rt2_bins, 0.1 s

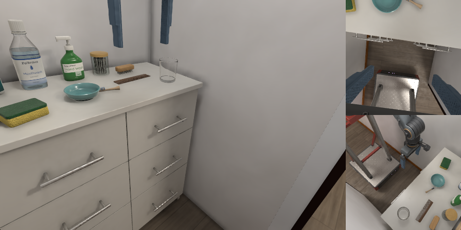R 645 -10 422, 0 0 -100, 0 -100 0, 128. Camera 248 284 492, 60 -63 -49, -70 -71 7

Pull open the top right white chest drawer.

0 127 125 125 125 126 133 80
